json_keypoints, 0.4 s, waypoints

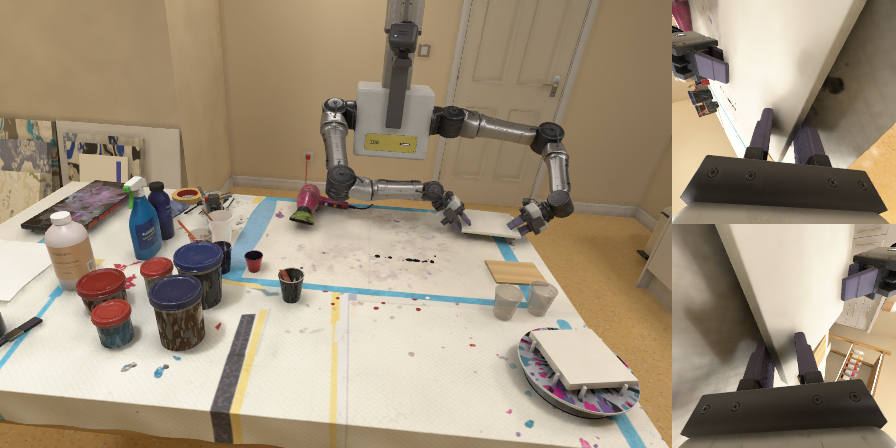R 387 271 38, 18 76 -63, 4 63 78, 28. L 395 449 39, 4 -78 -63, 5 63 -77, 28. Base. Camera 1722 -151 725, -88 -3 -48, -6 100 5
{"right": {"points": [365.2, 179.6, 112.9, 385.8, 255.6, 19.3, 387.9, 285.6, 56.2]}, "left": {"points": [390.2, 542.0, 114.4, 396.3, 464.0, 20.2, 393.7, 433.6, 57.5]}, "base": [0.0, 0.0, 0.000]}

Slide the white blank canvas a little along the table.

{"right": {"points": [364.1, 182.2, 114.0, 384.4, 251.8, 12.9, 387.8, 293.5, 63.7]}, "left": {"points": [390.7, 538.5, 113.9, 397.3, 466.7, 12.4, 393.7, 424.6, 63.7]}}
